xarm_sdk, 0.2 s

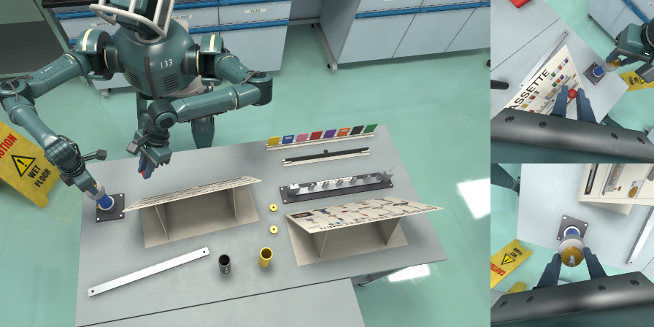R 527 -149 200, 0 -1 -100, 73 69 0, 43. L 525 53 314, 36 -36 -86, -70 -71 0, 17. Base. Camera 953 335 1170, -48 1 -88, -3 100 3
right.set_servo_cartesian([526.9, -149.1, 200.4, -179.9, 0.3, 133.4])
right.set_gripper_position(333)
left.set_servo_cartesian([524.9, 52.8, 314.5, 179.9, -30.3, -44.7])
left.set_gripper_position(131)
base.move(0.0, 0.0, 0.0)

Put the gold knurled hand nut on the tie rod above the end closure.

right.set_servo_cartesian([526.8, -148.9, 200.5, -179.9, 0.3, 160.9])
left.set_servo_cartesian([524.5, 53.0, 314.7, 179.9, -30.3, -44.7])
left.set_gripper_position(0)
